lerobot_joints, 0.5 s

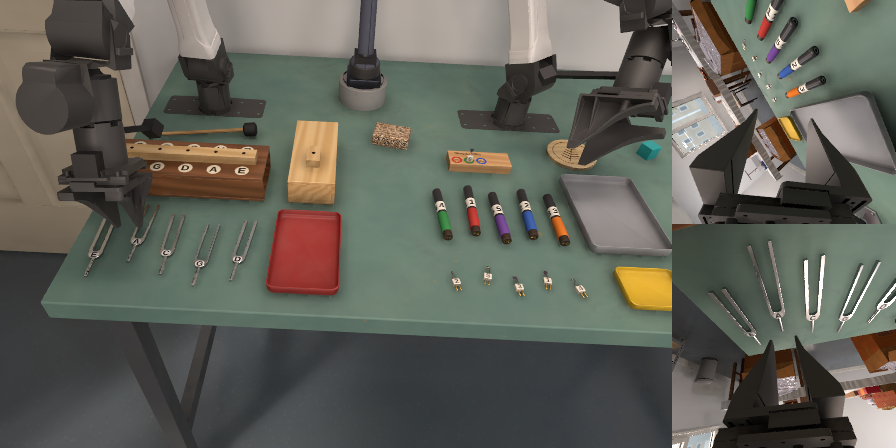R joints -7 16 103 37 85 -7, 452 -335 54, 41 4 -91, -3 100 3, 28. L joints -38 -25 141 36 47 13, 299 331 103, 69 -32 -64, -35 63 -69, 66. Camera 939 -47 542, -71 0 -70, -3 100 4
{"right_j1.pos": -6.6, "right_j2.pos": 15.5, "right_j3.pos": 103.2, "right_j4.pos": 37.3, "right_j5.pos": 84.8, "right_j6.pos": -6.6, "right_grip.pos": 37, "left_j1.pos": -38.1, "left_j2.pos": -25.4, "left_j3.pos": 140.9, "left_j4.pos": 36.1, "left_j5.pos": 47.0, "left_j6.pos": 13.1, "left_grip.pos": 88}

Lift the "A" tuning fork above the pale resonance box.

{"right_j1.pos": -6.2, "right_j2.pos": 20.2, "right_j3.pos": 99.9, "right_j4.pos": 37.8, "right_j5.pos": 85.7, "right_j6.pos": -5.4, "right_grip.pos": 33, "left_j1.pos": -36.5, "left_j2.pos": -26.4, "left_j3.pos": 140.3, "left_j4.pos": 36.4, "left_j5.pos": 47.9, "left_j6.pos": 5.5, "left_grip.pos": 88}
